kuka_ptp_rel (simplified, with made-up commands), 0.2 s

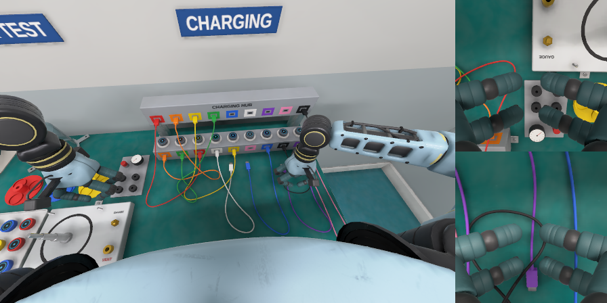R joints 80 74 -100 131 87 -84 -30, 291 -250 820, -25 1 -97, 4 100 -1, 13, tips 19 -15 109, 19 15 109, -19 15 109, -19 -15 109. L joints 102 92 -95 140 104 -102 -40, 268 302 945, -20 0 -98, 0 100 0, 14, tips 19 15 109, 19 -15 109, -19 -15 109, -19 15 109. Torso joints 644. Base. Head -6 57. Camera 121 -7 1331, 54 -5 -84, -10 -100 0

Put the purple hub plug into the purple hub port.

R: PTP_REL {A1 -0.54, A2 -4.05, A3 0.15, A4 -3.49, A5 0.12, A6 0.45, A7 0.08}
R: GRIP(4.6)
R: SET_thumb({thumb_x 0.0, thumb_y 4.7, thumb_z 0.3})
R: SET_index({index_x 0.0, index_y -4.1, index_z 0.0})
R: SET_middle({middle_x 0.0, middle_y -4.7, middle_z 0.3})
R: SET_ring({ring_x 0.0, ring_y 5.2, ring_z -0.3})
L: PTP_REL {A1 -0.02, A2 -0.05, A3 -0.02, A4 -0.08, A5 -0.02, A6 0.01, A7 -0.04}
L: GRIP(13.8)
